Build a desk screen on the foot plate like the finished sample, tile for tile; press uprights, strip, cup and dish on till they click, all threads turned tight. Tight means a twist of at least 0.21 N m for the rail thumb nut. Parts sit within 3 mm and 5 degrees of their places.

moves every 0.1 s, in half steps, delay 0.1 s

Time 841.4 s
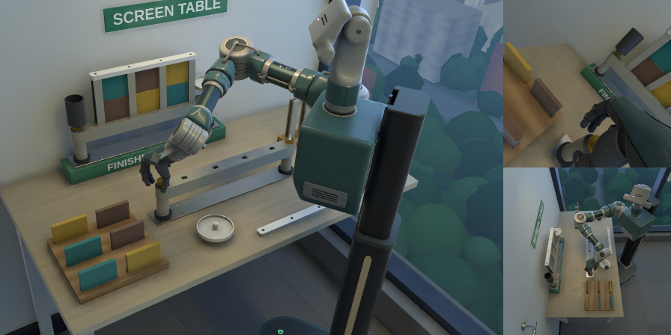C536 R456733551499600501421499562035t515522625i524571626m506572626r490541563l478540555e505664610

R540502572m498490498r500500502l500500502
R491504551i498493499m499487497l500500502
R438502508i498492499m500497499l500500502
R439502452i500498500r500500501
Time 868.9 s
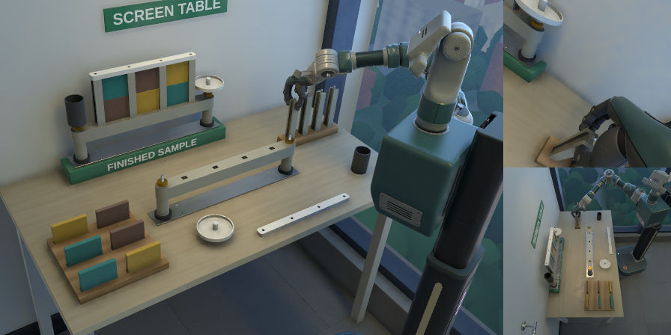C536 R555726664498600503443497582023t515525624i524563625m506564625r490540566l478539560e651660631

R501484496i498490497r500500497l501501497
R501462496t502517496i498489497m500492497r500500497l501501497
R495438493e503480497
R489426485r500500497l500500498e498470496
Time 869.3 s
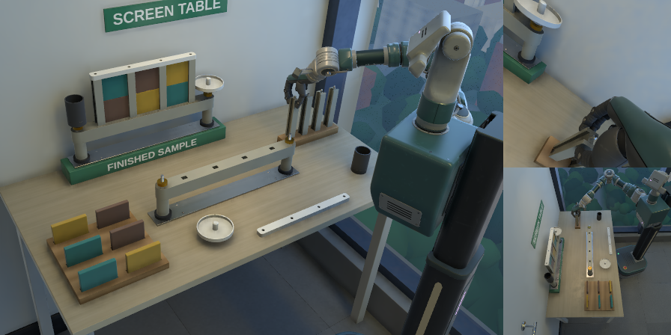C536 R555723664498600503443497582021t515527624i523563626m506564625r490540562l479540556e651659631

R472430466r500500497l500500498
R452448440
R436466422t502518495r500501498l500501498
R430476417
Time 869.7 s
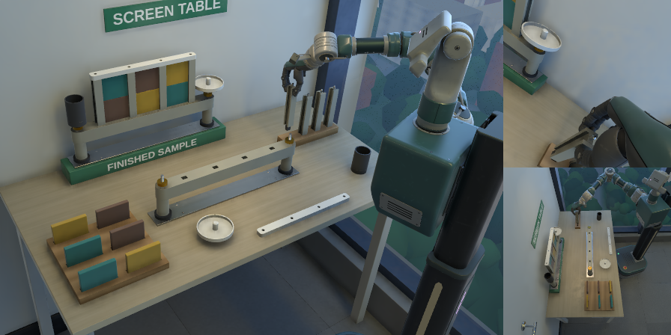C536 R550710658498600503443497582021t515527624i523562626m507563625r490540559l479540553e647653630

R430482417
R431484415500502500500r499501499l500501499e422472491
R431484415
R431482415
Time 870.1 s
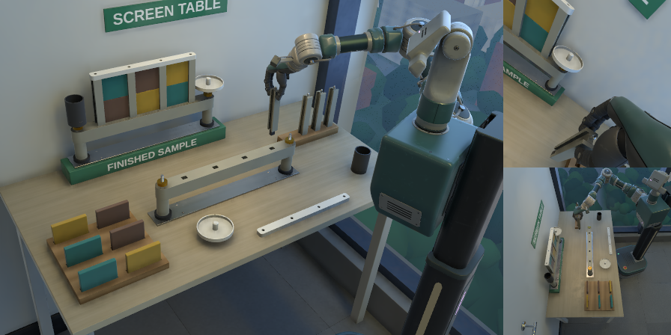C536 R535706641498600503444497583021t515527624i523562626m507563625r490541557l479541552e632648629

R431482415499500499500r500501499
R431482415
R430484417
R430482417e416482461
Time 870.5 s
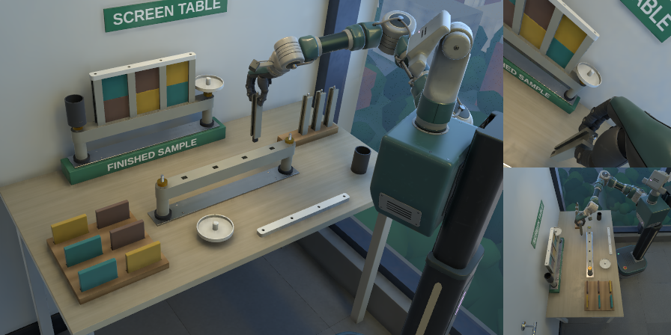C536 R520702623499600502444497583021t515527624i523562626m507563625r490542556l478542551e614643625

R433482416e417482454
R431480415
R431482415500502500500
R430484417
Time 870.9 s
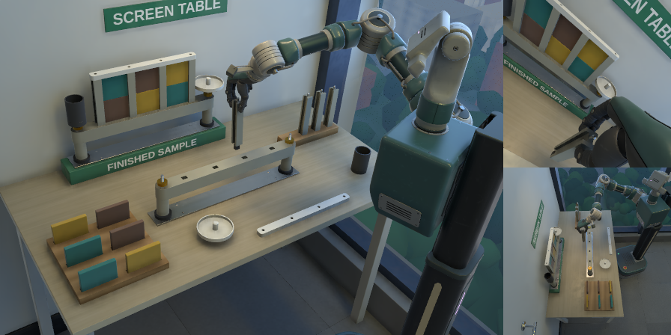C536 R505699606499600502444497583021t515527624i523562626m507563625r490542556l478542551e596640615

R431484418
R431482415
R433482416
R431482415
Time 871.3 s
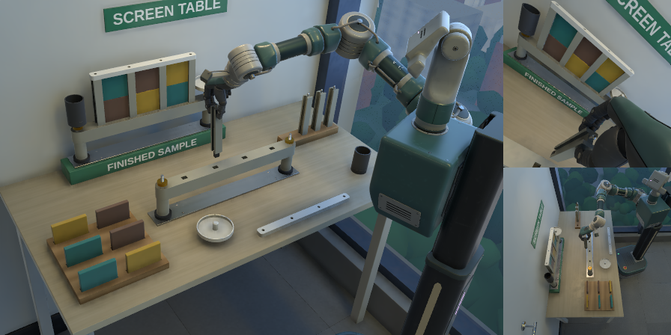C536 R492696592499600502445498583021t515527624i523562626m507563625r490542556l478542551e580639602

R431484418e430532422
R433488419e430556422
R449504437500502500500e445562436
R472522463e466550460
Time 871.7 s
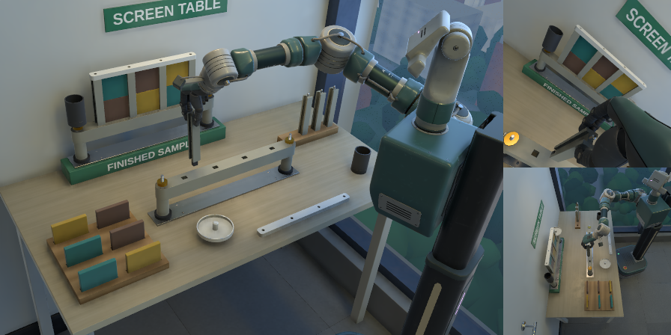C536 R475692572500600502445498583021t515527624i523562626m507563625r490542556l478542551e566645585

R491524486e487526485
R500512497
hold
Ri499489496m499494498r500501500
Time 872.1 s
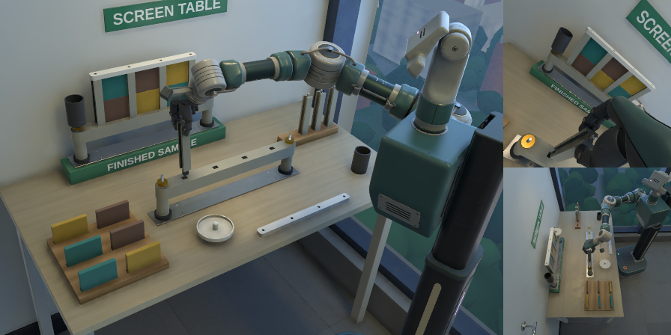C536 R471696568500600502446498584021t515527624i523562626m507563625r490542556l478542551e561652580

hold
hold
hold
R504498501
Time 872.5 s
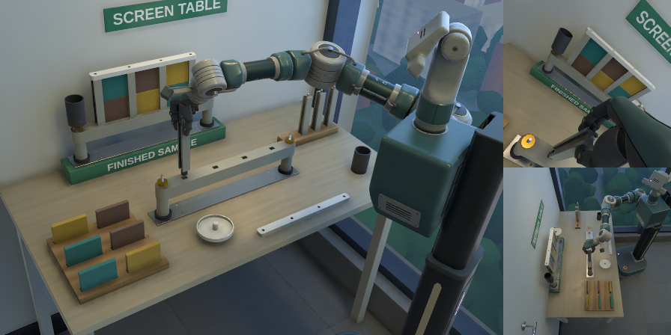C536 R471696568500600502445498584021t514527624i524562626m506564625r490543556l478542551e561651580

hold
hold
hold
R503500497
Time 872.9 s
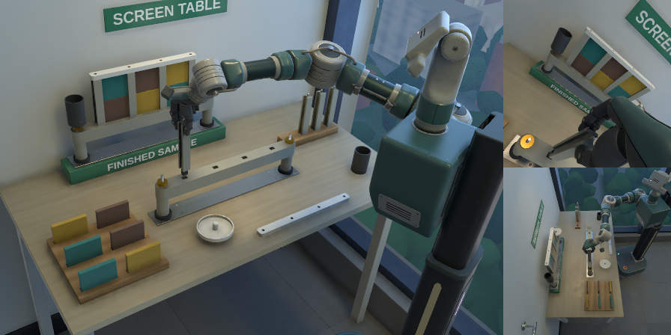C536 R471696568500600502446498584021t514527624i524562626m506564625r490543556l478542551e562651581

R506504497499504501500
R507508495499508501500
R506508497499506501500
R503508497
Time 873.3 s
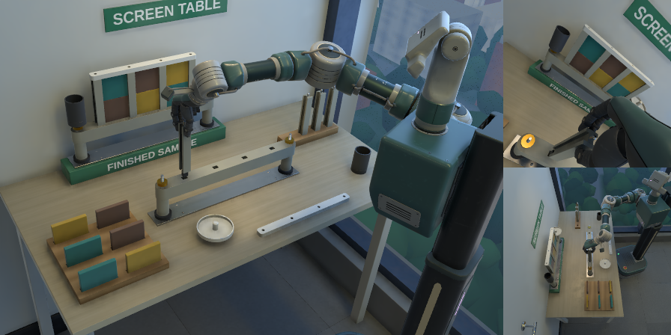C536 R472697568499600502448498585021t514527624i524562626m506564625r490543556l478542551e562652581

R503508500
R501510499
R501510499
R503510497
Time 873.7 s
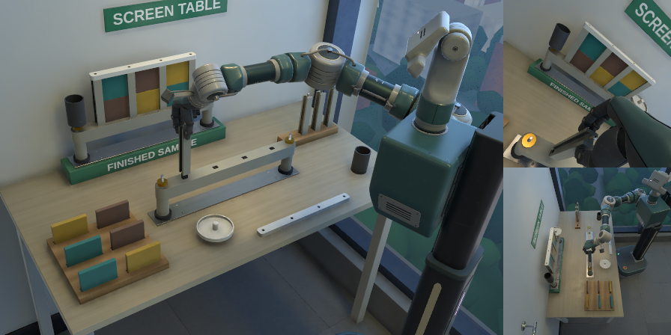C536 R472699567499600501449498586021t514527624i524562626m506564625r490543556l478542551e561653581

hold
hold
hold
R501508499t504522493i498488496m500492497
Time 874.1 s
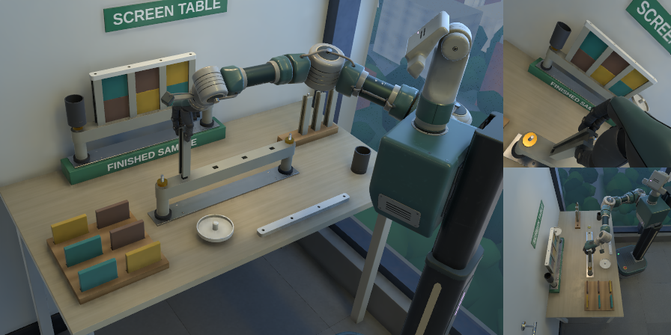C536 R472700567499600501449498586021t514527624i524562626m506564625r490543556l478542551e561653581

R501516499t505534487i497482493m499486494e497522503
R501520499t506539482i496479491m499483492e494530503
R503518500t506540482i496477491m499482492e499524504
R503520500i496477490e499516501
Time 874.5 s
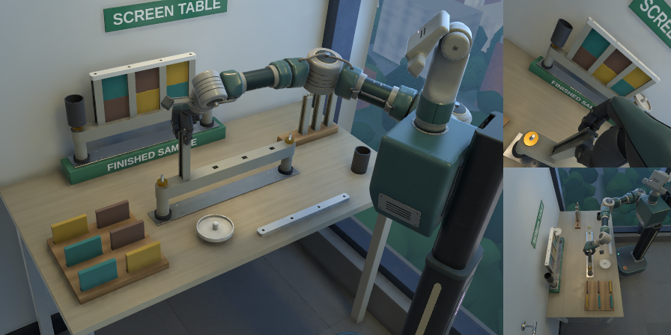C536 R472703567499600501449498586020t514528624i524562626m506563625r490543556l478542551e561657582

R504526498e500518503
R501532499i493487494m499478490
R499536499
R499536504
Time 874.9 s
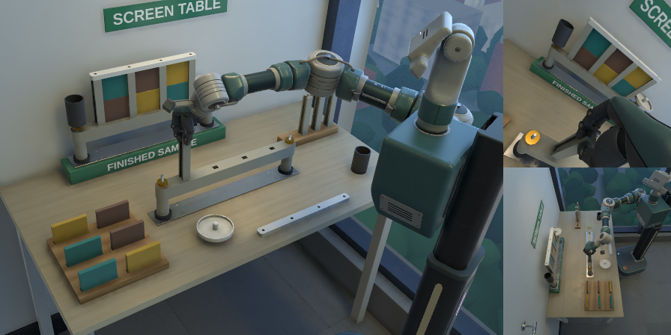C536 R472704566497600502448497585010t512533623i524548621m503567625r490543556l478542551e561658582

R503534506
R505522507
R505510507
R505500507
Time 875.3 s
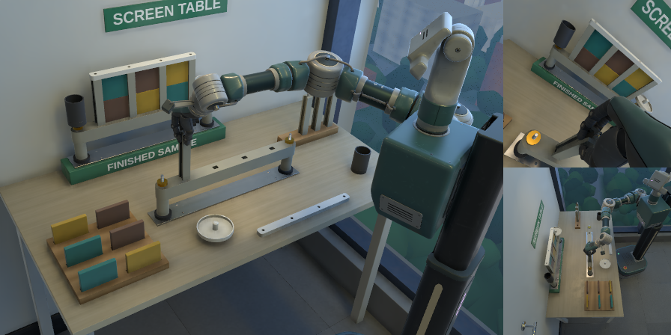C536 R472704566498600502447497585010t510533623i523549621m500567625r490543556l478542551e561658581

R505490507
R505490507
hold
hold
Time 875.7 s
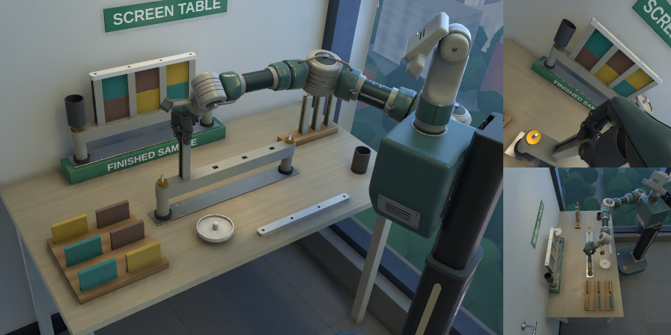C536 R471704566499600502447498585010t510532623i523548621m500567626r490543556l478542551e561658581

R506490508t504519494i499497499m504488496
R506488508t500499500i500499500m500499500
Ri500501500m499501500
R506488508t500499500m499501500
R507486507t500499499i500502499m499502499
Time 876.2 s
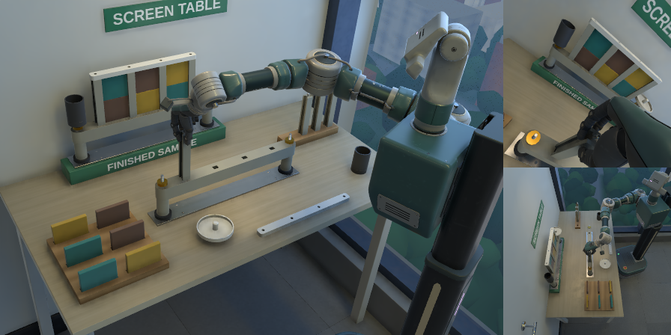C536 R471703566499600501448498585015t510530623i523550622m500569626r490543556l478542551e561657582

R506482508t500498500i500503500m499502500
R506468508t502492500i501515502m501508499r500499502l500499501
R509450511t503496501i501516503m504504500l501497503
R522436526501502501500t504493501i499524502m504507499r500498506l500498505
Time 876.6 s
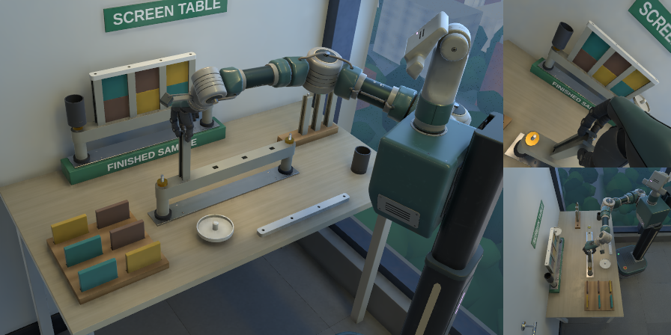C536 R472699566499600501448498585026t511525623i525559623m500574626r490542557l478541552e561656581

R539440546i498520501m504502500r500499504l500499503
R556468563i499507501m503500500l500500502
R570500575500498500500i500498501m502497500r500500502l501500502
R576516583m501497500e568512598
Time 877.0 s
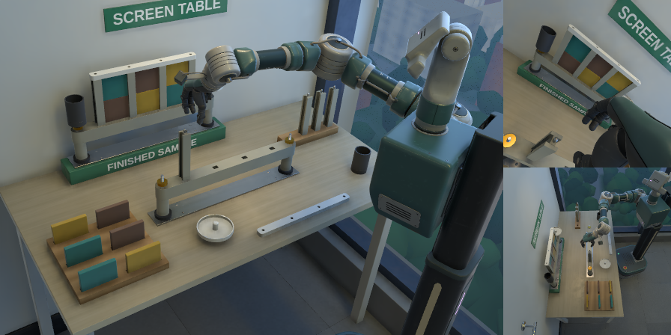C536 R479690575498600502449497586042t514521624i523579625m505577626r490541562l478539556e567650590

R579518583500498500500i500497500r500500502e573516592
R577518582500498500500t501500500r500500502l500500502e579514583
R577518582r500500502e581514574
R576518580l500500502e579516565
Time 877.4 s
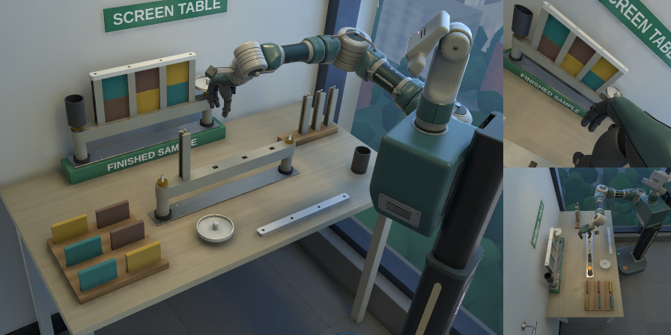C536 R497694595498600502447497585039t515520624i524574625m506574626r490541564l479539558e583652610

R576518580501498499500r500499501
R574518582
R574516582
R576516580500498500500
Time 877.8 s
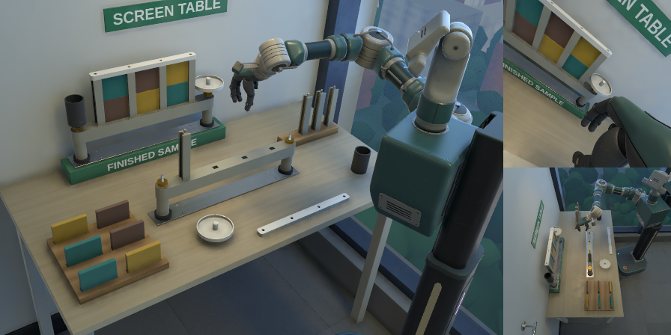C536 R511698610498600502446497584039t515520624i524574625m506574626r490540566l479539560e601655623

R576518580
R574518582
R574518582501498499500
R574516582
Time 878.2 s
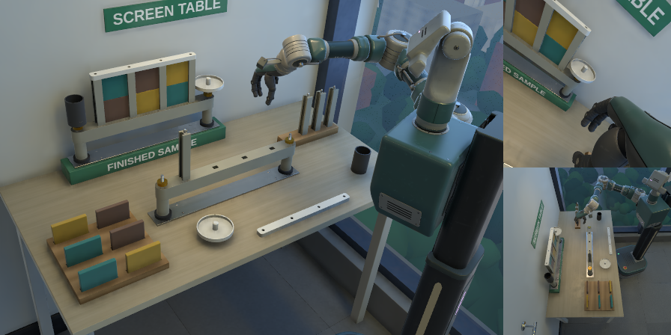C536 R527702628498600502445497584039t515520624i524574625m506574626r490540566l479539560e621659630

R576516580
R576516580
R576516580500498500500
R574516582
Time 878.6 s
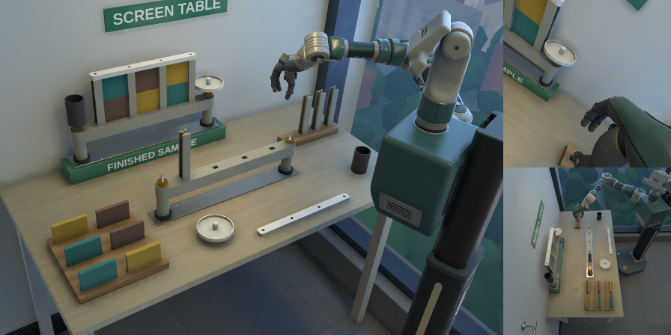C536 R545706648498600502444497583039t515520624i524574625m506574626r490540566l479539560e641663632

R574516582
R574518582503500500500
R571516576503498500500
R556512560
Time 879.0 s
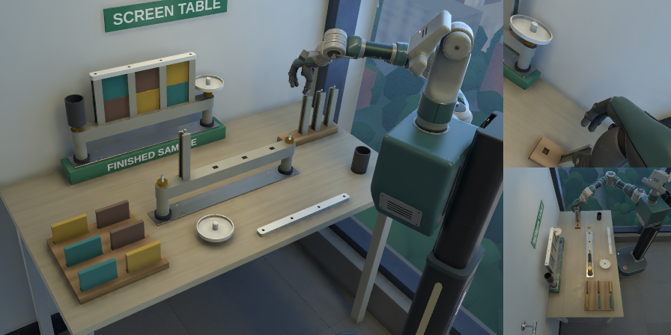C536 R561710666498600503443497582039t515520624i524574625m506574626r490540566l479539560e656666630

R539508541
R519502518
R507498504
R500498497
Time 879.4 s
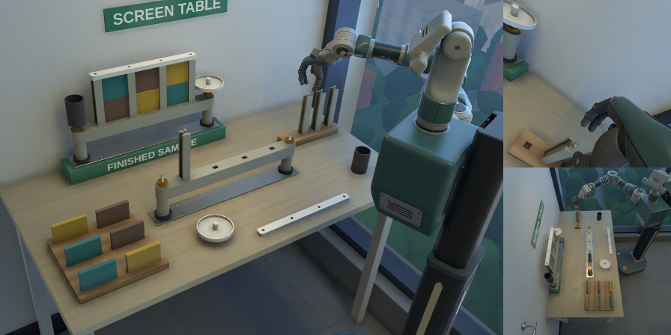C536 R568712673498600503443497582039t515520624i524574625m506574626r490540566l479539560e663668629

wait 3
R500498494
hold
R500498494
hold
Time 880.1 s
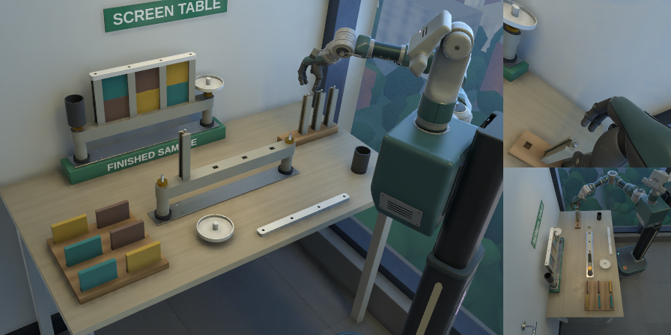C536 R568712673498600503443496582039t515520624i524574625m506574626r490540566l479539560e663668629

hold
hold
R501520496
R501544496e501504499
R501558496499498499500
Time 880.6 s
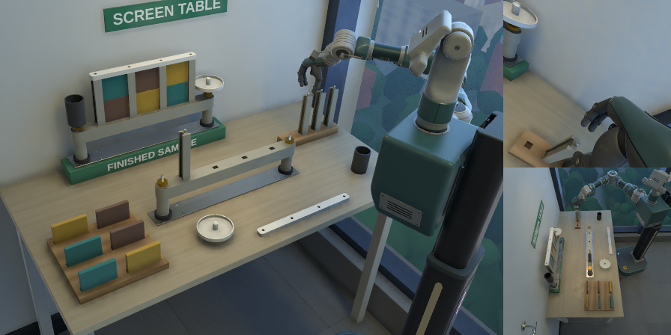C536 R568715673498600503443496582039t515520624i524574625m506574626r490540566l479539560e663668629

R501554496t500502500i500498500m500497500
R501540496500500500500t500504500i500495500m500495500
R500522494m500495500
R500508497t500504500i500495500m500495500
